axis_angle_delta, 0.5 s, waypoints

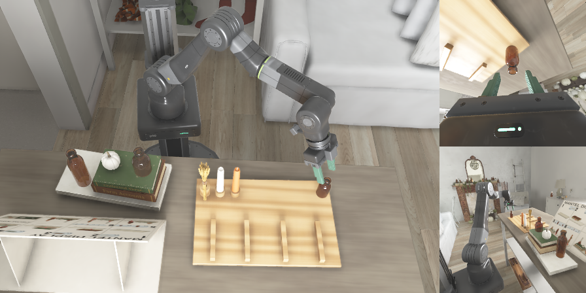R 593 479 126, 32 29 -90, -67 74 0, 54. Base. Camera 1216 51 1204, -57 9 -81, 12 99 2

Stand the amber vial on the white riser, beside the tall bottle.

position: 0.7 0.8 -3.1; rotation: 0.52 0.57 0.64 0.5; gripper: 4.8
